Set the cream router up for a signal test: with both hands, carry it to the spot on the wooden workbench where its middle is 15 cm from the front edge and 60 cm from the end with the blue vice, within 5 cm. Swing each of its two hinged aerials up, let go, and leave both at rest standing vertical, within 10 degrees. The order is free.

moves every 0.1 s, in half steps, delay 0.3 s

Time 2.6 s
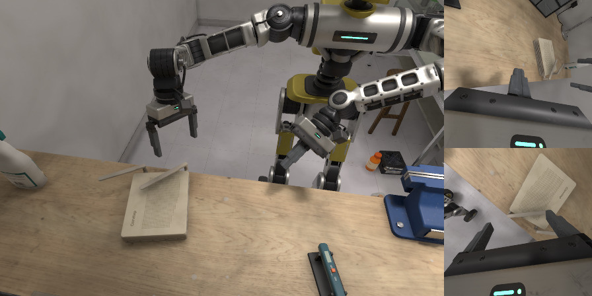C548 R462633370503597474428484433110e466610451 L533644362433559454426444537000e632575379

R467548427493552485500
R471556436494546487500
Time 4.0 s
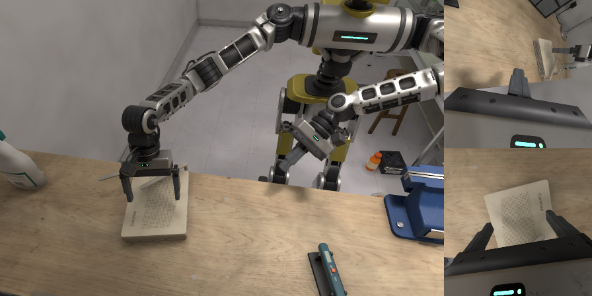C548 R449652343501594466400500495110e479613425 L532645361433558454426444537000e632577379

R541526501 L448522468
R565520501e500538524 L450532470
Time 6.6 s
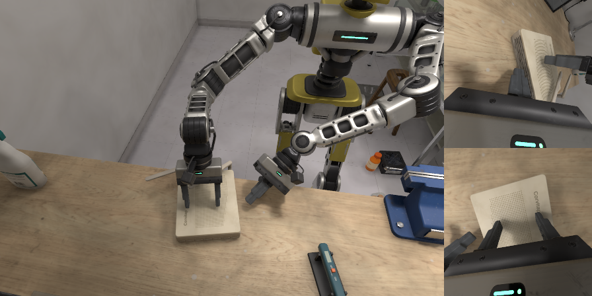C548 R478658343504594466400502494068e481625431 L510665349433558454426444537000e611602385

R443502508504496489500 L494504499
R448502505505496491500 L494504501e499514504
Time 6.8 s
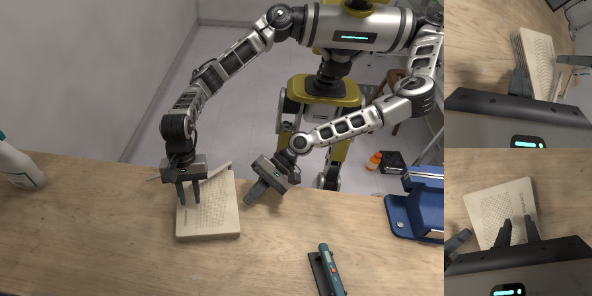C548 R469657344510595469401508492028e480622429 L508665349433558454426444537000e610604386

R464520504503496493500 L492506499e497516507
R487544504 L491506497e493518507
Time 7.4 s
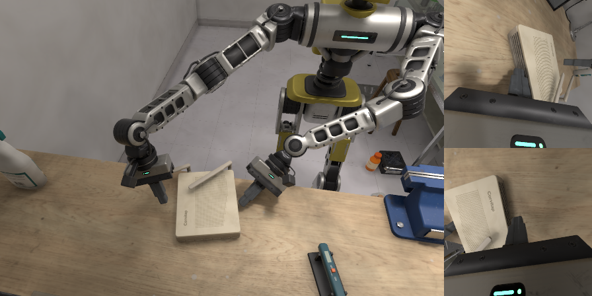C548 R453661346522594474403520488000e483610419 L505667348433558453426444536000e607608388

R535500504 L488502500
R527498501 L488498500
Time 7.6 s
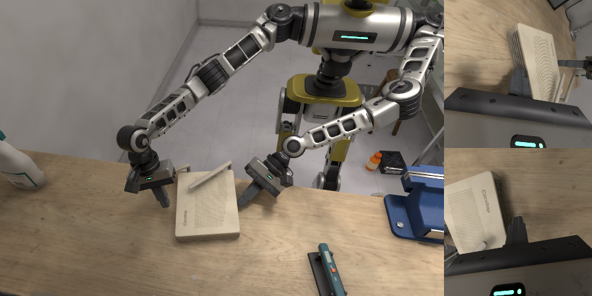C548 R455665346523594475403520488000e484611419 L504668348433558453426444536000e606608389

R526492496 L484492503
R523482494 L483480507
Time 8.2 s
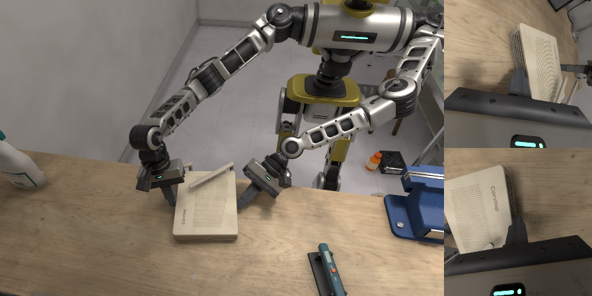C548 R459665347519595475402517490000e481618426 L504667347435559452424445535000e604607390

R521498494
L481494509
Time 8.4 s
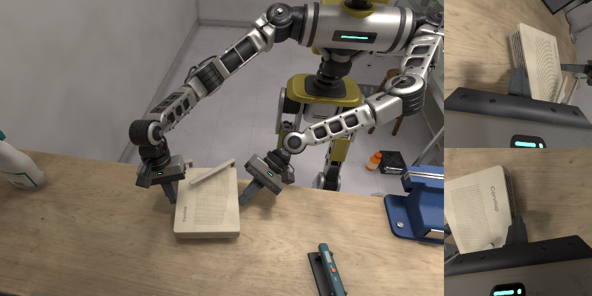C548 R461659346519595475402517490000e481617425 L505662346435559452424445535000e607603387

hold
hold
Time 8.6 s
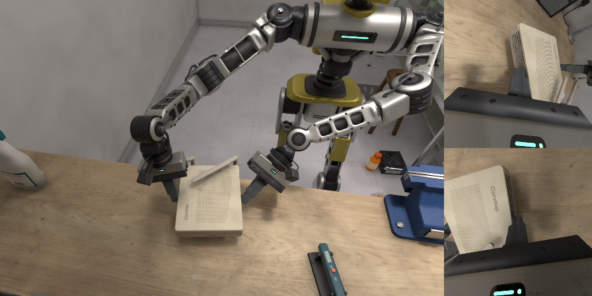C548 R462657346519595475402517490000e480616425 L506659346435560452424446535000e608602386

R541480493499508492500 L503476493500510500500
R563466491499518492500 L524460475501518492500
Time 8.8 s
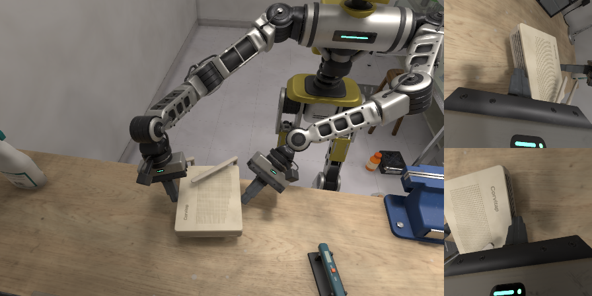C548 R462657346519595475402517490000e480616425 L506659345435560452424446535000e608602387

R581470490499526494500e506532511 L542462460500522488500
R587482487499532494500 L545476456500526486500
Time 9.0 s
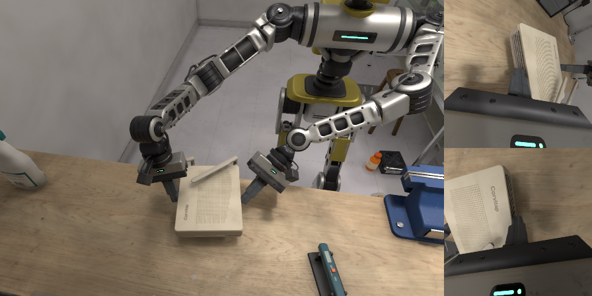C548 R462657346519595475402517490000e480616425 L506659346436560452424446535000e608602387

R591498486499532494500 L546492451498526486500
R593510486499532494500 L545502454496526487500
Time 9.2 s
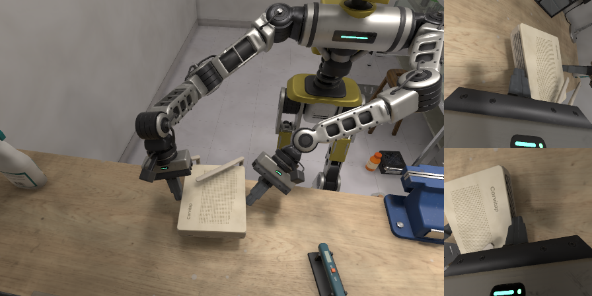C548 R466653346517595473402517497000e480618427 L511656342436563455423449538000e611597384

R587524487499528492500 L538520463496524489500
R573536487499524492500 L525532471496520490500
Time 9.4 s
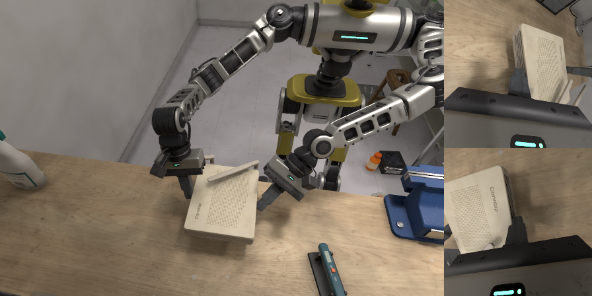C548 R474652345513595470402517511000e480622428 L518654336438567460423455545000e616594382

R553546489497514494500 L510544486497514494500
R535548490497506494500 L496546501
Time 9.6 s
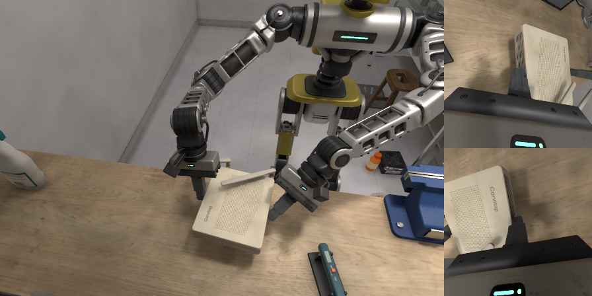C548 R482653344509595469404517524000e482625429 L524654329439571464424461552000e620596380

R523540492 L488540510501506504500
R515532495 L488528512
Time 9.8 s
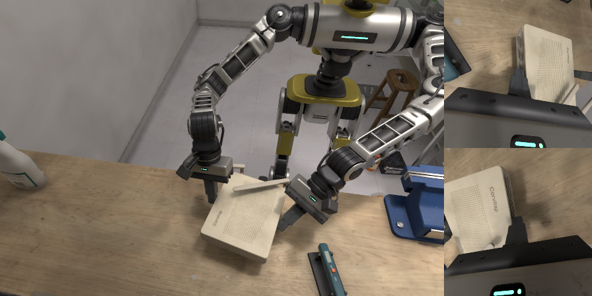C548 R488657343506595468407518533000e484628429 L529658325441573467425466557000e621600380

R492516503 L505514505
R473502511 L524502496
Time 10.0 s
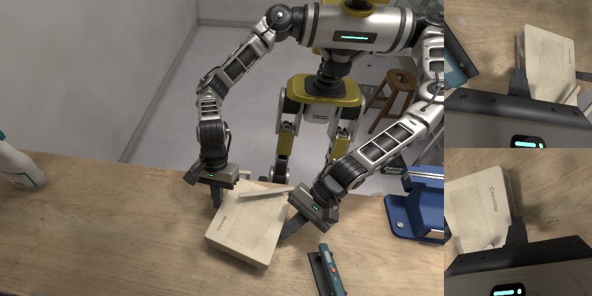C548 R490662343505594468409518537000e485631430 L531664323441574467426467559000e621604381

R473500511 L527500489
hold
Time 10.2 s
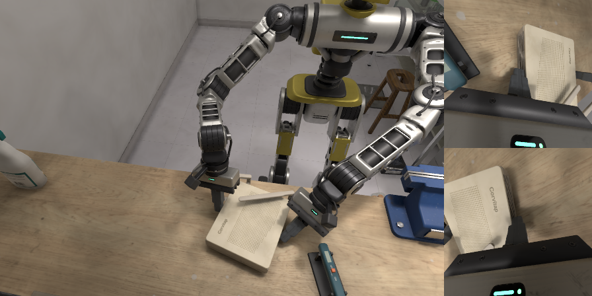C548 R491666343506594468409518537000e485632431 L531667323441574468427467559000e620607381

R498498500
hold
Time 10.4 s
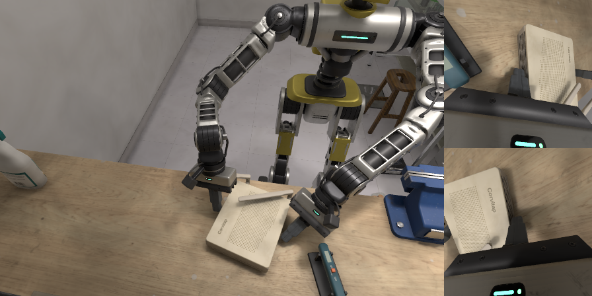C548 R488666344507594467409520536000e484632432 L533668323440573469428466560000e623607380

hold
hold
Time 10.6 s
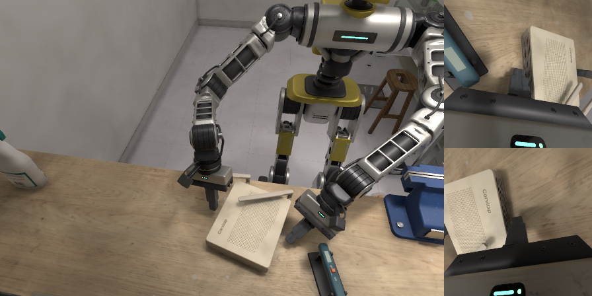C548 R487666345508594467409520536000e483632433 L535668322439573469428466560000e624607380

hold
L502500500
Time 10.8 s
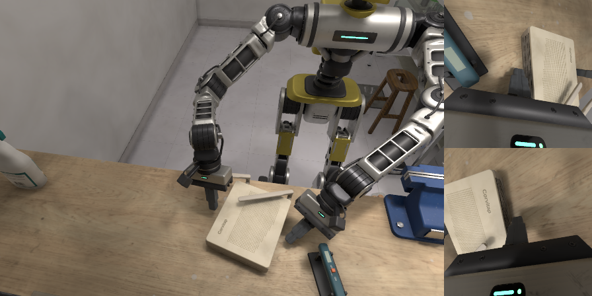C548 R487666345508594467409520536000e483632433 L535668322439573469428466560000e624607380

hold
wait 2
R500492502503508491500 L500486500511488504500
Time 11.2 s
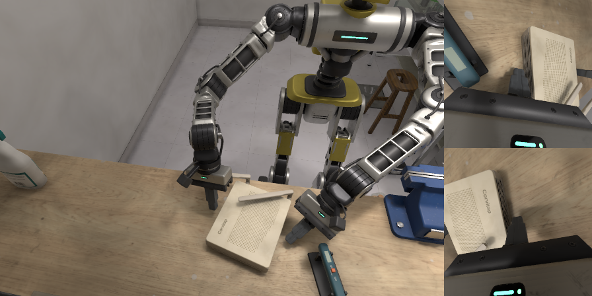C548 R487666345508594467409520536000e483632433 L535668322439573469428466560000e624607380

R498482502507516483500 L500472502524474508500
R498474502508520476500 L502460502535464512500
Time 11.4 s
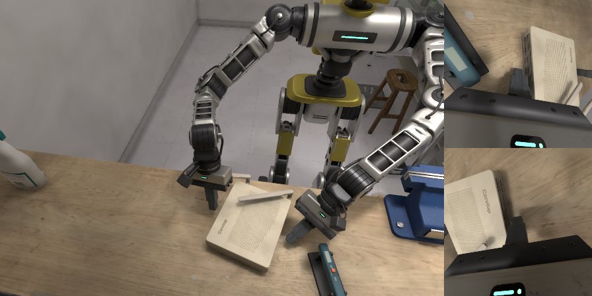C548 R487666345508594467409520536000e483632433 L535668322439573469428466560000e625607380

R499472504512524474540 L502456500543456515540
R499468506513526471500 L502450500545452516500
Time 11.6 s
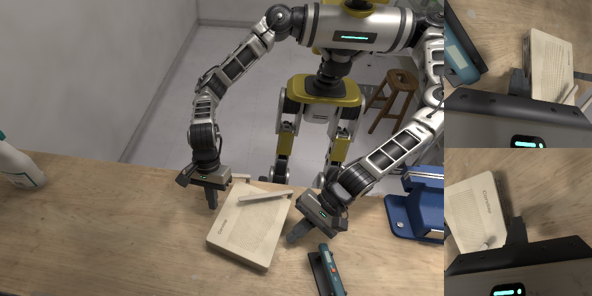C548 R486665345511594468411524540000e483631433 L535665322440574469425461553000e625606380

R499464506515528467500 L500450502545452516500
R499464506517528467500 L501452504545450516500
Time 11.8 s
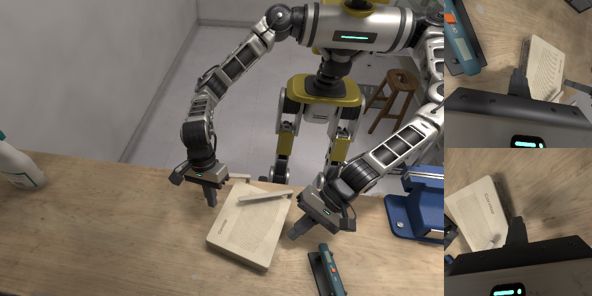C548 R486662345517594470417530548000e483630432 L535661322440575471421450535000e625604379

R499466506519528468500 L497458507545450514500
R498472513523528468500 L487472519545450512500
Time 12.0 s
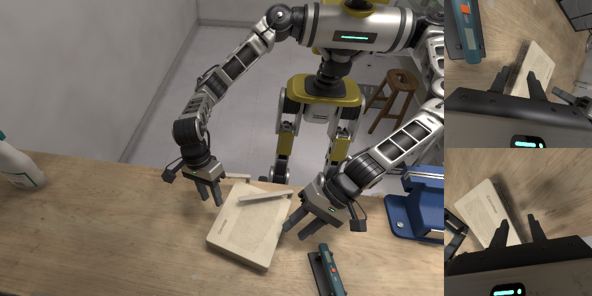C548 R486658346525593473427537557040e484629430 L536655322441576473420441511040e625600379

R499480518523526470500 L477488530545450512500
R498486525523526470500 L470500538545450512500
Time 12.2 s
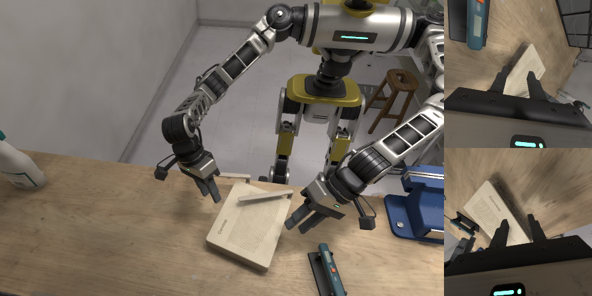C548 R486654347534591475439541567040e484627428 L535650323441577475424437485040e626597378

R499492531525526471500e485486505 L470504540545450512500
R498496535527524471500e478484516 L469504542544450511500
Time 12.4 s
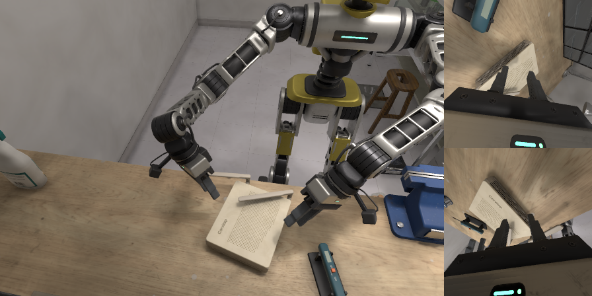C548 R486651348543588479452542577040e484624426 L534648325442578477432438460040e624594379

R498498537530522472500e479482518 L469502542544448509500
R498500537532522472500e483486519 L469502542544448509500
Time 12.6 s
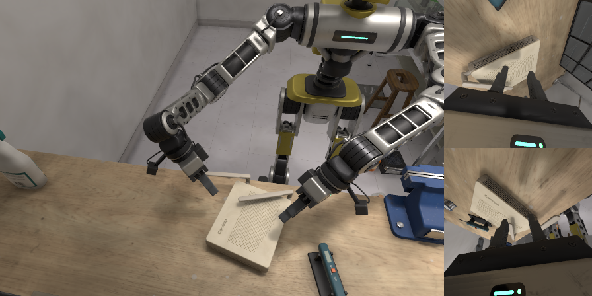C548 R486650351551584482464539585040e484624425 L530648330442579480445444438040e622593379

R498500537532522474500e483486517 L469502542542448509500
R500500535530520476500e483488517 L468504540542446507500
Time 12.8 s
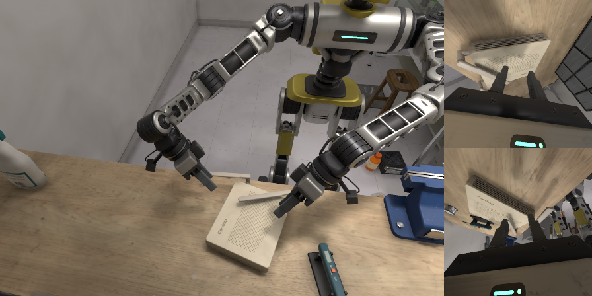C548 R486650355558580486476533591040e482622427 L527648334443580482460454420040e620592380

R500498533529518479500e487490517 L470504540542448507500
R499498529526516483500e490494512 L476502535536456506500
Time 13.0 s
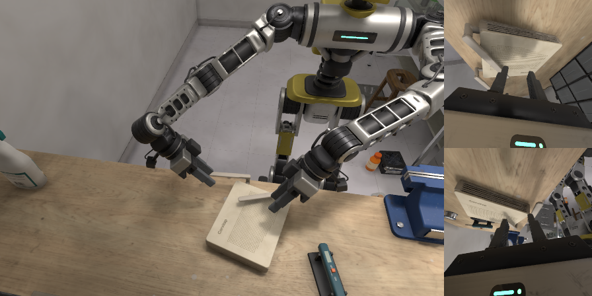C548 R486650359566575491487523596040e479620429 L524649339444581484479468408040e617591381

R498498523520512486500e493496509 L482500525527466503500
R500500514511506492500e495500505 L488500514514482502500
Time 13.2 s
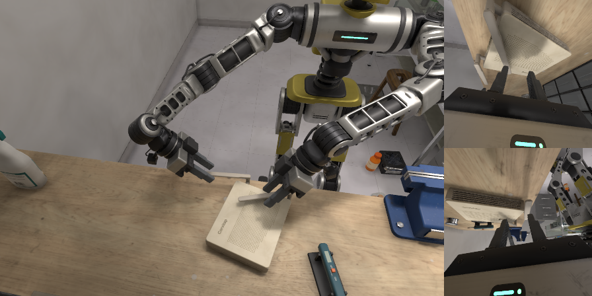C548 R486650363571570494496513599040e477619431 L520649343445582486499483401040e614590383

Re496498503 L496500503506494501500
R500500500 L500500500
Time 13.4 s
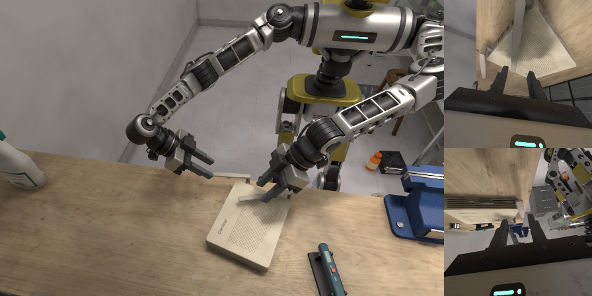C548 R486649366575566496503503600040e476618433 L518649347445583488515495401040e612590384

R500500498500500500500
hold
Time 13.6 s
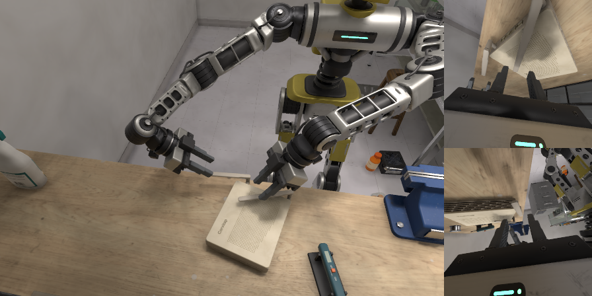C548 R485649367577564496504500600040e476618433 L517649348446583489520500402040e611590385

R500502500500500500490 L500502500498500500490
R504512499 L498512500
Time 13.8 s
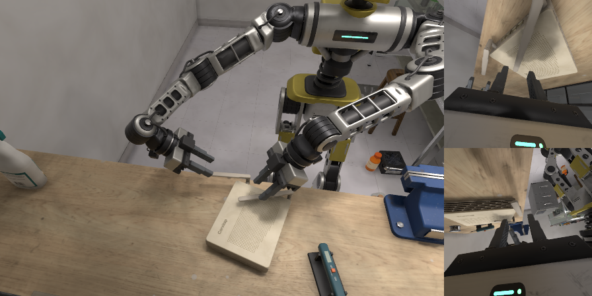C548 R485649367576564496504500600040e476618434 L517649348445583489520500402040e611590385

R510526500 L496524499500500500500
R512532500 L493536497
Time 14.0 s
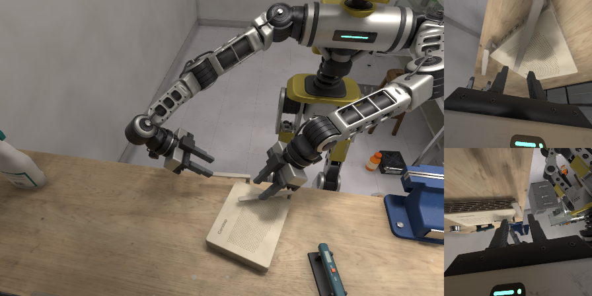C548 R485650367577564497504500600040e476618433 L517649348445583489520500402040e611590385

R512532500 L491542497
R512532498 L493538497
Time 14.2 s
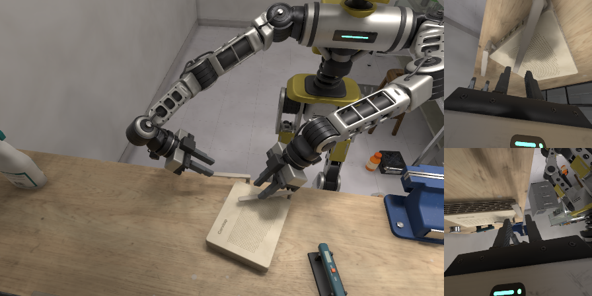C548 R486651367577564496505500600030e476618433 L516651348445583488520500402030e610590385

R512530498500500500483 L496530499500502500483
R506518499 L498516498
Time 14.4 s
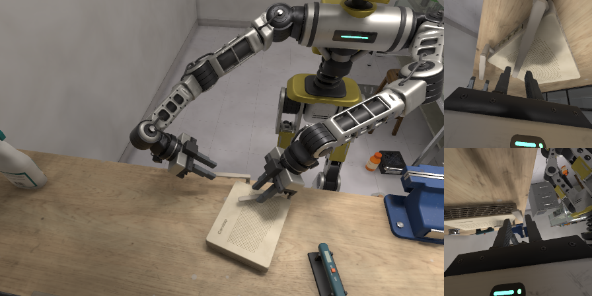C548 R487655367577564496505500600030e476620434 L516655348445583489520500402030e609593385

hold
hold
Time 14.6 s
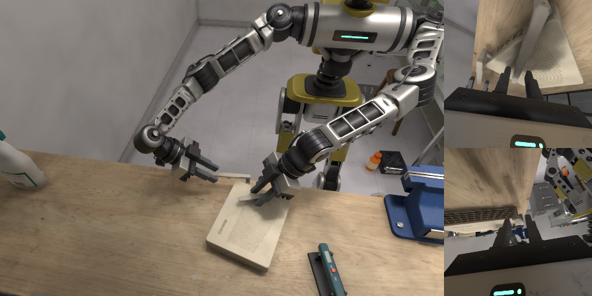C548 R489658367577564496504500600030e477621434 L515659347445583489520500402030e607597387

hold
hold
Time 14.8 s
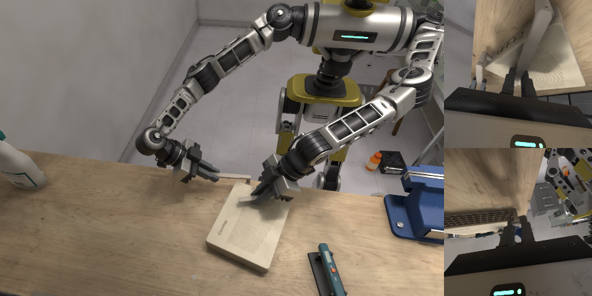C548 R489659367577564496505500600014e477622434 L515660347445583489519500402013e606598387

hold
L500490500
L504474501
L511454502
L521446502
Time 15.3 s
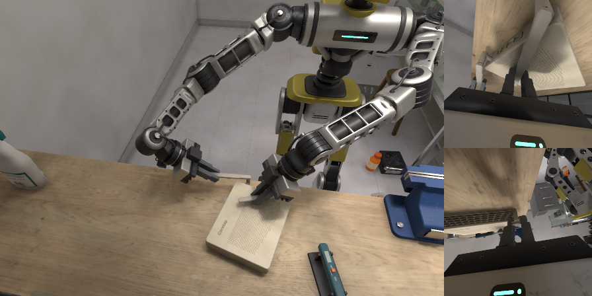C548 R489660367577564496505500600014e477622434 L515660347445583489519500402014e606598387

L529444505500500500500
L538446508500500502500
